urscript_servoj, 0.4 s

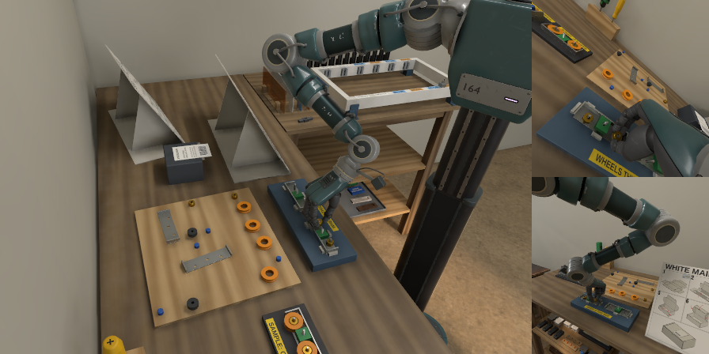R joints 42 65 -110 131 -6 -83 126, 286 -227 54, -1 0 -100, 87 -49 -1, 12, tips 15 32 125, 24 58 126, 7 60 126, -10 43 56, -22 42 51. Torso joints 883. Base. Camera 968 118 754, -63 -49 -60, -64 77 4
servoj([0.7320, 1.1273, -1.9195, 2.2837, -0.1094, -1.4563, 2.1972])
rq_move(223)
set_thumb([0.015, 0.032, 0.125])
set_index([0.024, 0.058, 0.126])
set_middle([0.007, 0.060, 0.126])
set_ring([-0.010, 0.043, 0.056])
set_little([-0.022, 0.042, 0.051])
set_torso([0.883])
set_base([0.000, 0.000, 0.0000])

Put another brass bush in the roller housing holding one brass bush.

rq_move(207)
set_thumb([0.015, 0.029, 0.125])
set_index([0.024, 0.061, 0.126])
set_middle([0.007, 0.064, 0.126])
set_ring([-0.011, 0.042, 0.056])
set_little([-0.021, 0.042, 0.051])
